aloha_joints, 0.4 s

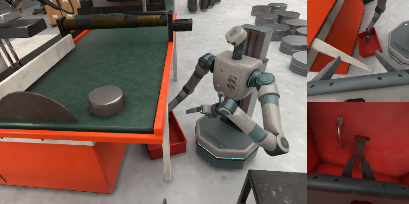R joints -8 29 0 53 49 -23 -15, 387 -590 53, 46 -11 -88, 26 97 1, 25. L joints 63 40 -37 115 -74 83 -53, 527 78 803, -4 -77 -63, -84 36 -40, 128. Torso joints 375. Camera 1271 695 1612, -45 -66 -60, -79 61 -8
[1.100, 0.695, -0.649, 2.008, -1.294, 1.446, -0.932, 1.00, -0.139, 0.512, -0.008, 0.919, 0.852, -0.397, -0.264, 0.20, 0.375]

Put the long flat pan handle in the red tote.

[1.099, 0.695, -0.649, 2.009, -1.294, 1.446, -0.932, 1.00, -0.035, 0.512, -0.133, 0.673, 1.211, -0.249, -0.575, 0.12, 0.375]
